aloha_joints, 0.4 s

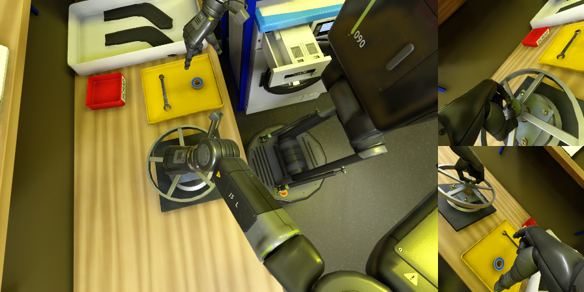R joints 73 75 -86 133 49 -58 53, 384 -249 188, 0 0 -100, 97 26 0, 72, tips 15 -12 123, 15 105 124, 6 43 75, -10 40 66, -22 39 60. L joints 87 30 -111 100 39 -48 74, 515 49 123, 7 -3 -100, -92 38 -8, 1, tips 18 -35 106, 18 -57 108, 6 -44 63, -10 -42 57, -22 -42 52. Torso joints 369. Base. Camera 412 222 710, -2 -31 -95, -97 23 -6
[1.514, 0.515, -1.941, 1.738, 0.689, -0.830, 1.292, 0.01, 0.018, -0.035, 0.106, 0.018, -0.057, 0.108, 0.006, -0.044, 0.063, -0.010, -0.042, 0.057, -0.022, -0.042, 0.052, 1.278, 1.309, -1.506, 2.316, 0.856, -1.020, 0.931, 0.75, 0.015, -0.012, 0.123, 0.015, 0.105, 0.124, 0.006, 0.043, 0.075, -0.010, 0.040, 0.066, -0.022, 0.039, 0.060, 0.369, 0.000, 0.000, 0.000]

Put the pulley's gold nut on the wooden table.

[1.531, 0.521, -1.935, 1.749, 0.712, -0.838, 1.280, 0.00, 0.019, -0.044, 0.102, 0.021, -0.048, 0.102, 0.006, -0.044, 0.063, -0.010, -0.043, 0.056, -0.022, -0.042, 0.051, 1.277, 1.309, -1.506, 2.316, 0.856, -1.020, 0.931, 0.74, 0.015, -0.012, 0.123, 0.016, 0.106, 0.124, 0.006, 0.044, 0.075, -0.010, 0.040, 0.066, -0.022, 0.039, 0.060, 0.369, 0.000, 0.000, 0.000]
